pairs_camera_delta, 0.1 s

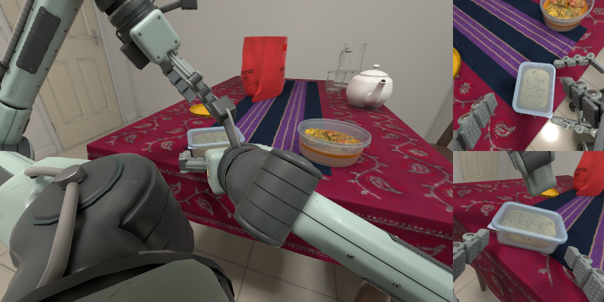R -13 3 404, -22 -14 97, 97 -11 21, 116. L -47 -92 396, 49 58 65, 51 41 -76, 105. Camera 220, 0 -88 -48

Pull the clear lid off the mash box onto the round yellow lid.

R: position x=-5 y=-2 z=+17 | L: position x=+0 y=+0 z=+0
